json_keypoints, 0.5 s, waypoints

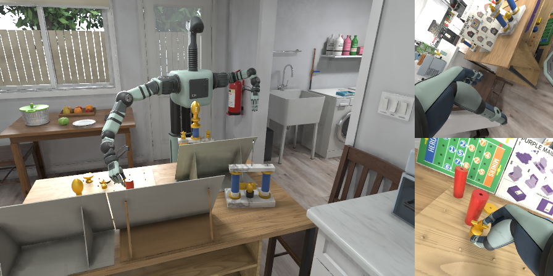R 423 -613 844, 22 40 -89, 87 -49 0, 12, tips 13 21 104, 13 53 105, 6 38 53, -8 36 47. L 218 400 1048, 0 1 -100, -77 64 0, 81, tips 13 10 103, 18 -89 104, 3 -90 105, -11 -90 102. Base. Camera 1616 -912 1507, -78 52 -34, 55 84 1
{"right": {"points": [396.1, -660.8, 951.3, 409.2, -605.3, 844.5, 436.8, -621.0, 844.5], "thumb": [13.0, 21.1, 104.4], "index": [13.3, 53.2, 105.4], "middle": [5.6, 37.7, 52.9], "ring": [-8.4, 36.2, 46.7]}, "left": {"points": [217.4, 398.4, 1168.0, 179.1, 431.7, 1048.2, 256.7, 367.6, 1047.9], "thumb": [12.6, 10.3, 103.3], "index": [17.7, -89.0, 104.3], "middle": [3.4, -89.5, 105.3], "ring": [-10.5, -90.1, 102.1]}, "base": [0.0, 0.0, 0.000]}

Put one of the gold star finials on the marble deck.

{"right": {"points": [410.0, -638.1, 1113.8, 443.6, -594.5, 1006.7, 457.0, -609.3, 1006.7], "thumb": [14.0, 31.9, 102.1], "index": [14.7, 43.3, 102.4], "ring": [-8.4, 35.6, 47.1]}, "left": {"points": [216.8, 398.7, 1168.2, 178.5, 431.8, 1048.3, 256.1, 367.7, 1048.1]}, "base": [0.0, 0.2, 0.000]}
